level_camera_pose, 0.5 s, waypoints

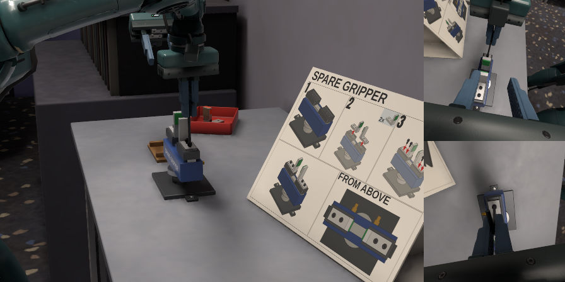R -45 352 1254, 1 100 1, -94 1 -34, 5. L -106 276 1407, 23 58 -78, -96 1 -27, 42. Base. Camera 541, 0 31 95, 100 0 0
R489588563501600501406501466005 L474569602523558422404501473042 B500500500

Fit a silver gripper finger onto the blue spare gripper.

R488588563501600500433500574000
